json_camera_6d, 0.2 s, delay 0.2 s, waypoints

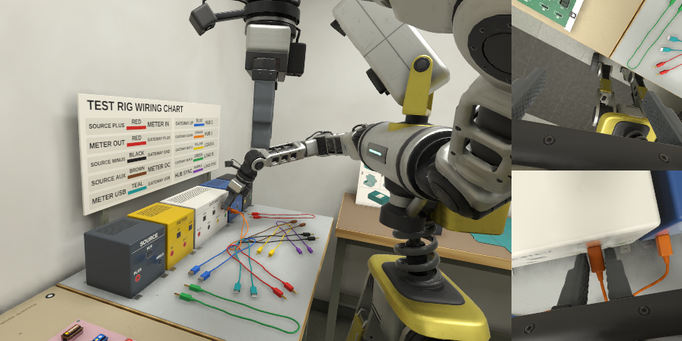R -108 131 1103, -51 80 33, 33 -17 93, 19. L 10 -49 392, -7 98 20, 7 -20 98, 110. Base. Camera 453, 6 -98 -20
{"right": {"position": [-0.108, 0.131, 1.103], "rotation": [-0.795, -0.580, 0.179, 0.332, -0.168, 0.928], "gripper": 0.019}, "left": {"position": [0.010, -0.049, 0.392], "rotation": [-0.996, -0.077, 0.053, 0.067, -0.195, 0.978], "gripper": 0.110}, "base": [0.000, 0.000, 0.000]}

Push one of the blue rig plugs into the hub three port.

{"right": {"position": [-0.104, 0.121, 1.098], "rotation": [-0.788, -0.589, 0.177, 0.333, -0.166, 0.928], "gripper": 0.019}, "left": {"position": [0.010, -0.048, 0.391], "rotation": [-0.996, -0.077, 0.053, 0.067, -0.195, 0.978], "gripper": 0.110}, "base": [0.000, 0.000, 0.000]}
